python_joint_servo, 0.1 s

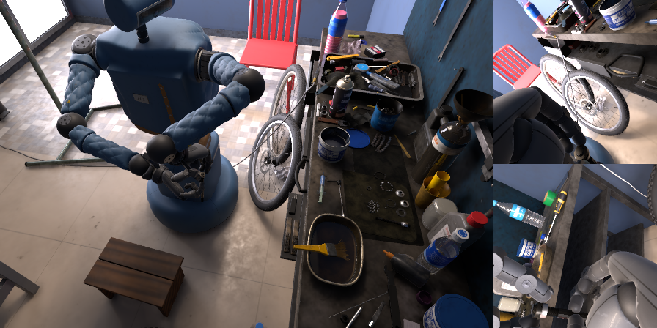R joints 84 -5 -92 71 -84 8 -92, 505 311 85, -42 90 4, 81 40 -44, 0, tips 18 36 108, 24 52 109, 6 45 63, -14 43 56. L joints 131 37 -121 84 127 -115 -158, 506 306 137, 0 0 -100, 94 -33 0, 18, tips 17 -30 123, 25 -63 125, 6 -65 124, -13 -40 67. Torso joints 213. Camera 1057 563 876, -63 -13 -76, -20 98 0
right.servo_j([1.461, -0.091, -1.603, 1.247, -1.469, 0.144, -1.603])
right.gripper.move(0.000)
right.move_thumb(0.018, 0.036, 0.108)
right.move_index(0.024, 0.052, 0.109)
right.move_middle(0.006, 0.045, 0.063)
right.move_ring(-0.014, 0.043, 0.056)
left.servo_j([2.281, 0.639, -2.104, 1.469, 2.219, -2.005, -2.753])
left.gripper.move(0.018)
left.move_thumb(0.017, -0.030, 0.123)
left.move_index(0.025, -0.063, 0.125)
left.move_middle(0.006, -0.065, 0.124)
left.move_ring(-0.013, -0.040, 0.067)
torso.move(0.213)

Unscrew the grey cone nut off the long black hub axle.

right.move_thumb(0.023, 0.050, 0.102)
right.move_index(0.023, 0.033, 0.090)
right.move_ring(-0.013, 0.043, 0.056)
left.servo_j([2.280, 0.640, -2.105, 1.459, 2.230, -2.005, -2.730])
left.gripper.move(0.012)
left.move_thumb(0.017, -0.032, 0.123)
left.move_index(0.025, -0.060, 0.125)
left.move_middle(0.006, -0.062, 0.124)
left.move_ring(-0.013, -0.040, 0.066)
